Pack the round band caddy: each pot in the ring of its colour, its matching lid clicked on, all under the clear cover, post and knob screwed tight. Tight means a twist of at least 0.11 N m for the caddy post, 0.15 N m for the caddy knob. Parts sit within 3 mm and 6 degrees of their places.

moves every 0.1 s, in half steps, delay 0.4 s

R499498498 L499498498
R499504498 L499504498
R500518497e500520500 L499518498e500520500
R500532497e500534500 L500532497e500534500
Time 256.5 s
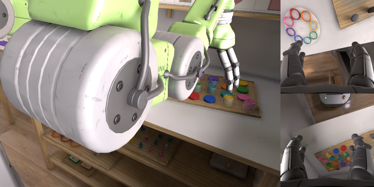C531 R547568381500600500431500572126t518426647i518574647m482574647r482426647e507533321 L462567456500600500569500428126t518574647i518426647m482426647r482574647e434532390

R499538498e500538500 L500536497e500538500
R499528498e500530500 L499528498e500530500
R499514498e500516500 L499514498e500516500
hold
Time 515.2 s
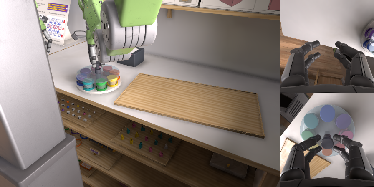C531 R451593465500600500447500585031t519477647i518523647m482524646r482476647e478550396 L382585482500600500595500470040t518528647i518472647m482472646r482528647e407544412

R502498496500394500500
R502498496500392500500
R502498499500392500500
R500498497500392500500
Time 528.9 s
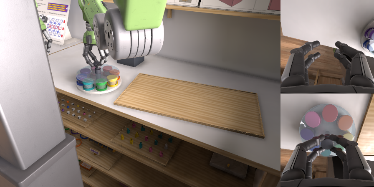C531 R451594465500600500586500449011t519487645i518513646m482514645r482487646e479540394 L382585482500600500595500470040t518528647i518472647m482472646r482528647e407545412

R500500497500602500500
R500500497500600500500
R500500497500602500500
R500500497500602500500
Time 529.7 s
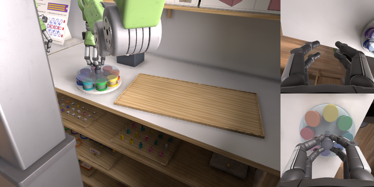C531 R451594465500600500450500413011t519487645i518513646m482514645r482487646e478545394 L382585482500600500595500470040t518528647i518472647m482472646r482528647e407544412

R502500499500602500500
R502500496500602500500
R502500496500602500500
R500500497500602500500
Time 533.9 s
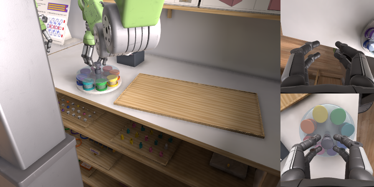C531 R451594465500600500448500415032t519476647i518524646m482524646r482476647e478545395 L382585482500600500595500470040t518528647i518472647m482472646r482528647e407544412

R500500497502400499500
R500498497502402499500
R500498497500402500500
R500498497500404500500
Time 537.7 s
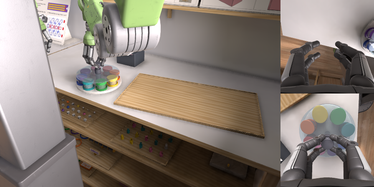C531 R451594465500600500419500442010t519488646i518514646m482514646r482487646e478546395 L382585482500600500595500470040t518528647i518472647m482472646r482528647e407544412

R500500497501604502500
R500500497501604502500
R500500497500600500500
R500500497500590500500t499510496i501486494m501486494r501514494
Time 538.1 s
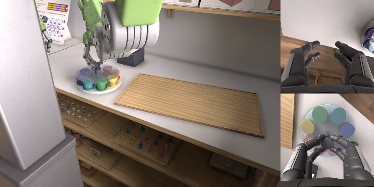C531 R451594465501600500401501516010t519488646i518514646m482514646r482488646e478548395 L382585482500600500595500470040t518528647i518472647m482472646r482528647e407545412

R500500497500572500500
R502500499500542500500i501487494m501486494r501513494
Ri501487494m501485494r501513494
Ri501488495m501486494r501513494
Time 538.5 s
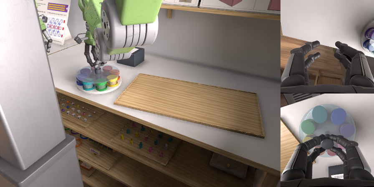C531 R451594465500600500439500580010t519488646i518513645m482514646r482488646e478549395 L382585482500600500595500470040t518528647i518472647m482472646r482528647e407545412

hold
Ri501488495m501486494r501513494
Ri501488495m501486494r501513494
R500500497500506500500i501488495m501486494r501513494
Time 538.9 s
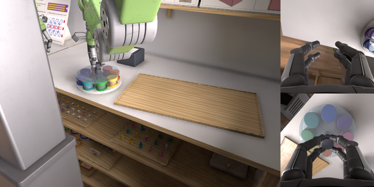C531 R451594465500600499461501592009t519487646i518513645m482514645r482488646e478549396 L382585482500600500596500470040t518528647i518472647m482472646r482528647e407545412

R500500497500524500500i501488495m501486494r501513494
R502500499501542502500t499510495i501488495m501485494r501512495
R502500499503552500500i501488495m501485494r501512495
R500500497502550499500i501488495m501486494r501512495
R500500497500532500500i501488495m501486494r501512495
Ri502488495m502485494r502512495
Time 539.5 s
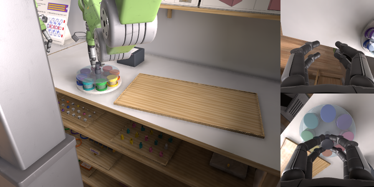C531 R451594465500600499471501596009t519487646i518513645m482514645r482488646e478549396 L382585482500600500595500470040t518528647i518472647m482472646r482528647e407545413

Rm500486495r500514494
hold
Rt500510496m500487495r500513494
R502498499t500495502i500503502m500501501r500498501
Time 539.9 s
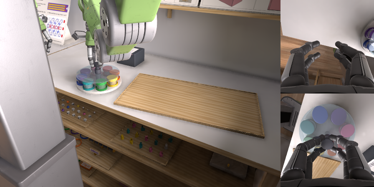C531 R451594465500600500498500600009t519487646i518512645m482514645r482488645e478550395 L382585482500600500595500470040t518528647i518472647m482472646r482528647e407544413

Rt499470504i500532505m500530505r500467505
R500496497t499456503i500552502m500550502r500447502
Rt499456498i500549498m500548498r500448498
R500494497t500471496i500529496m500529496r500470496
R502494496t500485497
R502488496r500497499
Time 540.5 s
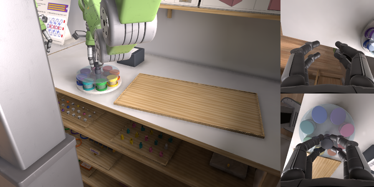C531 R451594465500600500498500600044t519469650i518529650m482529650r482472650e478550395 L382585482500600500595500470040t518528647i518472647m482472646r482528647e407545413

R502480499
R500466497500504500500t500501500
R508454494500508500500
R533460477500508500500
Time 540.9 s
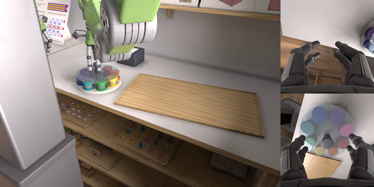C531 R451593465500600500499500600120t518431647i518567647m482568647r482432647e478550395 L382585482500600500595500470040t518528647i518472647m482472646r482528647e407544412

R560474460500508500500
R580492447499510498500
R589504442499510498500
R593512440497508500500
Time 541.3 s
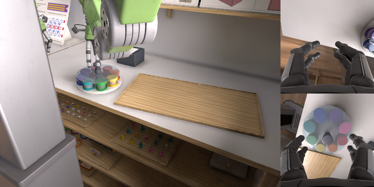C531 R452585465499600500503500600120t518432647i518568647m482568647r482432647e479548395 L382585482500600500595500470040t518528647i518472647m482472646r482528647e407544412

R591516441497508500500
R589518442499510498500
R589520442498510497500
R591520441498508497500
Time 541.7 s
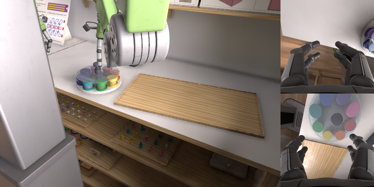C531 R470584453499600501510499600120t518432647i518568647m482568647r482432647e490551382 L383585482500600500595500470040t518528647i518472647m482472646r482528647e407544413

R593520440499508498500
R593520440499510498500
R591518441499510498500
R591518441499508498500
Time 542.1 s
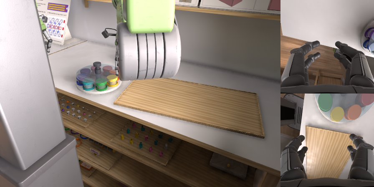C531 R489588441499600501517500599120t518432647i518568647m482568647r482432647e498554368 L382585482500600500596500470040t518528647i518472647m482472646r482528647e407544413

R591520441497508500500
R591522441497510500500
R589524442499510498500
R583526444498508497500
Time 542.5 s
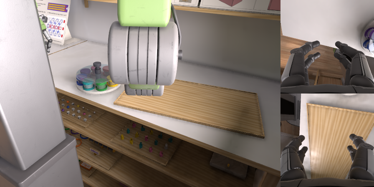C531 R509592428499600501523499597120t518432647i518568647m482568647r482432647e502558355 L383585482500600500595500470040t518528647i518472647m482472646r482528647e407544413

R575530450498508497500
R560536460499510498500
R542538473500508497500
R522536486500504497500
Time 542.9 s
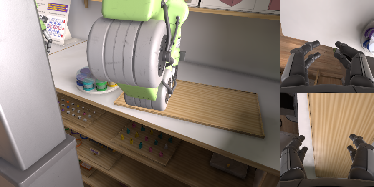C531 R528597416499600500530500595120t518432647i518568647m482568647r482432647e503561348 L382585482500600500595500470040t518528647i518472647m482472646r482528647e407544413

R507532492
R501522494
R499512498
R499506498
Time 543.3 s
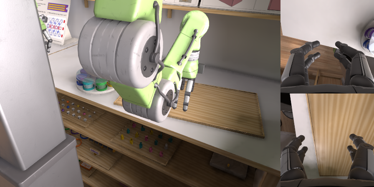C531 R540605409500600500536500593120t518432647i518568647m482568647r482432647e503565345 L383585482500600500595500470040t518528647i518472647m482472646r482528647e407545413

hold
hold
R502512499e501516502
R502526499e500518500
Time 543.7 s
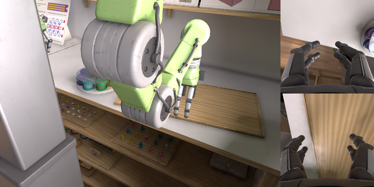C531 R540609409500600500536500593120t518432647i518568647m482568647r482432647e502567345 L382585482500600500595500470040t518528647i518472647m482472646r482528647e407545413

R500524497
R500512500
R502506503
R504502509
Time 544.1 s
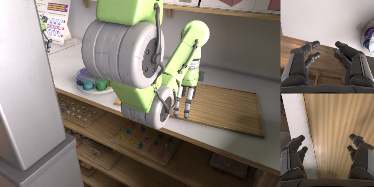C531 R540611409500600500536500593120t518432647i518568647m482568647r482432647e502569345 L382585482500600500595500470040t518528647i518472647m482472646r482528647e407545413

R508500517
R511500524
R514500535
R517500542
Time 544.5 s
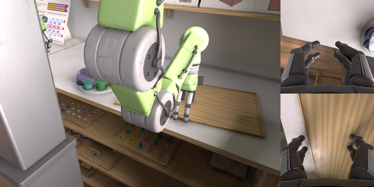C531 R540614410500600500536500593120t518432647i518568647m482568647r482432647e503569345 L382585482500600500595500470040t518528647i518472647m482472646r482528647e407545413

R520500550r500502501
R523500557t500502501
R523500560r500503501
R523500557m500499500
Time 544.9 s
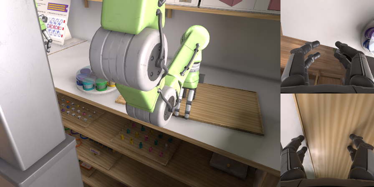C531 R543614416500600500536500593121t518431646i518568647m482568647r482431646e507569352 L382585482500600500595500470040t518528647i518472647m482472646r482528647e407545413

R519500548t500503500m500499499
R514500535
R509498521
R507498512r500503500
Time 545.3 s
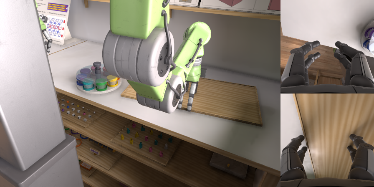C531 R548614429500600499536501593121t518431647i518568647m482569647r482431647e513567365 L383585482500600500595500470040t518528647i518472647m482472646r482528647e407545413

R502492503m500500501
R498482494
R496466485t501500500r500500501
R492454476t500499500r500498500
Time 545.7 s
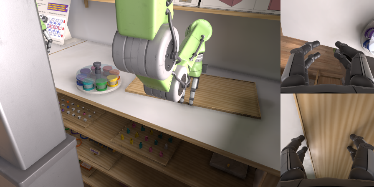C531 R550614436500600499536501593121t518432646i518569646m482568646r482432647e515565370 L383585482500600500595500470040t518528647i518472647m482472646r482528647e407545413

R488444464
R483440455t500499500
R482444453
R485454456
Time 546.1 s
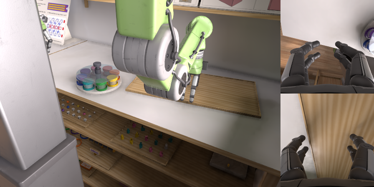C531 R550609435500600500536500593119t519433647i518568647m482568647r482433647e514564368 L383585482500600500595500470040t518528647i518472647m482472646r482528647e407545413

R490468467
R493480478
R496490488
hold
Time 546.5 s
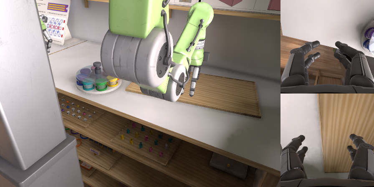C531 R546596426501600501536499593120t519432647i518568647m482568647r482432647e511560361 L382585482500600500596500470040t518528647i518472647m482472646r482528647e407545413

hold
hold
hold
hold
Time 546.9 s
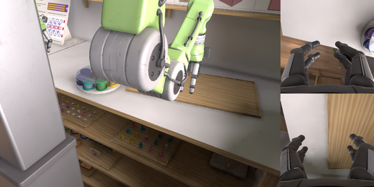C531 R545593422500600500536500593120t519432647i518568647m482568647r482432647e510558359 L383585482500600500595500470040t518528647i518472647m482472646r482528647e407545413

hold
hold
hold
hold
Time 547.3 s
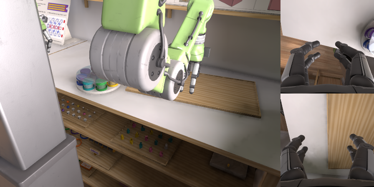C531 R545593422500600500536500593120t519432647i518568647m482568647r482432647e510558359 L383585482500600500595500470040t518528647i518472647m482472646r482528647e407545413

hold
hold
hold
hold
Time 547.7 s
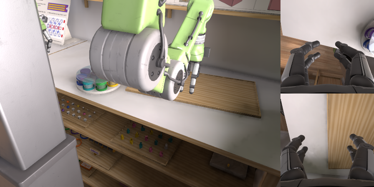C531 R545593422500600500536500593120t519432647i518568647m482568647r482432647e510558359 L383585482500600500595500470040t518528647i518472647m482472646r482528647e407545413

hold
hold
hold
hold
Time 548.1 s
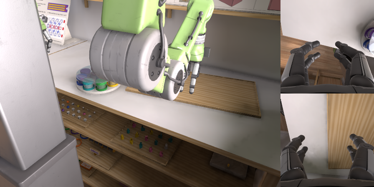C531 R545593422500600500536500593120t519432647i518568647m482568647r482432647e510558359 L383585482500600500595500470040t518528647i518472647m482472646r482528647e407545413

done
